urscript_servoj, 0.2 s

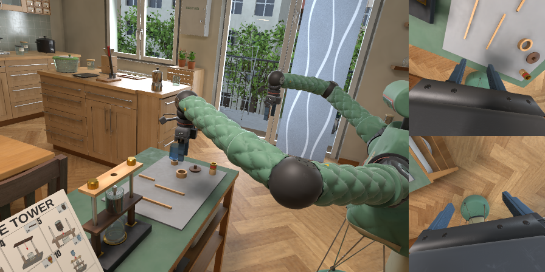R joints 115 49 -94 115 -69 97 -114, 658 -186 261, 0 0 -100, 0 -100 0, 110. L joints 120 63 -109 95 103 -97 -131, 770 496 216, 0 1 -100, 32 -95 -1, 48. Torso joints 452. Base. Camera 244 1307 660, 45 -82 -35, -86 -51 10
servoj([2.0086, 0.8546, -1.6384, 2.0004, -1.2052, 1.6878, -1.9833]) # right
rq_move(0) # right
servoj([2.0882, 1.1064, -1.9043, 1.6576, 1.7950, -1.6852, -2.2887]) # left
rq_move(145) # left
set_torso([0.452])
set_base([0.000, 0.000, 0.0000])

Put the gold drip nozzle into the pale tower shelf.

servoj([2.0097, 0.8539, -1.6378, 1.9999, -1.2041, 1.6887, -1.9828]) # right
servoj([2.0684, 1.0672, -1.9094, 1.7089, 1.8063, -1.6341, -2.1987]) # left
set_torso([0.451])
set_base([0.000, 0.000, -0.0001])
